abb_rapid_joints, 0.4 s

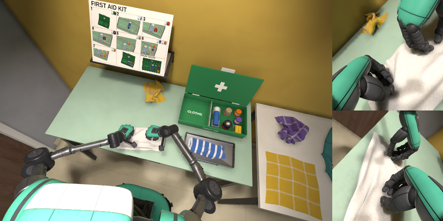R joints 53 31 -61 86 80 -63 -46, 480 -24 15, 0 0 -100, 8 100 0, 8, tips 15 35 124, 21 58 126, 4 58 125, -12 59 122, -28 61 110. L joints 43 46 -64 116 21 -71 62, 465 113 15, 1 0 -100, -100 9 -1, 3, tips 15 -38 124, 21 -55 125, 4 -56 125, -13 -51 122, -28 -53 109. Torso joints 271. Base. Camera 150 -142 1019, 48 7 -87, 24 -97 5
T_ROB_R: MoveAbsJ [53.0,31.0,-61.2,86.5,80.0,-63.1,-45.8], vmax, fine, tool0;
T_ROB_R: g_MoveTo 7.9;
T_ROB_R: Set_thumb [15.2,35.4,124.5];
T_ROB_R: Set_index [20.9,58.4,125.6];
T_ROB_R: Set_middle [3.8,58.2,125.5];
T_ROB_R: Set_ring [-12.4,58.9,121.5];
T_ROB_R: Set_little [-27.6,60.9,109.6];
T_ROB_L: MoveAbsJ [43.1,46.2,-64.3,115.9,20.5,-70.9,61.6], vmax, fine, tool0;
T_ROB_L: g_MoveTo 2.5;
T_ROB_L: Set_thumb [15.4,-37.9,123.7];
T_ROB_L: Set_index [21.0,-54.8,124.7];
T_ROB_L: Set_middle [4.0,-56.1,124.8];
T_ROB_L: Set_ring [-12.6,-51.1,121.8];
T_ROB_L: Set_little [-27.8,-53.3,108.7];
Set_torso [270.6];
Set_base [0.0,0.0,0.0];

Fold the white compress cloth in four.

T_ROB_R: MoveAbsJ [52.4,31.7,-60.8,86.8,77.6,-60.8,-41.0], vmax, fine, tool0;
T_ROB_R: g_MoveTo 8.5;
T_ROB_R: Set_thumb [15.4,35.1,124.5];
T_ROB_R: Set_index [20.9,58.8,125.0];
T_ROB_R: Set_middle [3.8,59.2,125.5];
T_ROB_R: Set_ring [-12.4,59.5,121.5];
T_ROB_R: Set_little [-27.5,61.7,109.6];
T_ROB_L: MoveAbsJ [45.2,44.9,-64.4,111.4,24.2,-66.5,55.2], vmax, fine, tool0;
T_ROB_L: g_MoveTo 3.9;
T_ROB_L: Set_thumb [15.5,-37.4,123.8];
T_ROB_L: Set_index [21.0,-56.0,125.2];
T_ROB_L: Set_middle [4.0,-56.7,125.2];
T_ROB_L: Set_ring [-12.6,-51.6,121.8];
T_ROB_L: Set_little [-27.7,-53.2,108.8];
Set_base [-0.2,0.0,0.0];
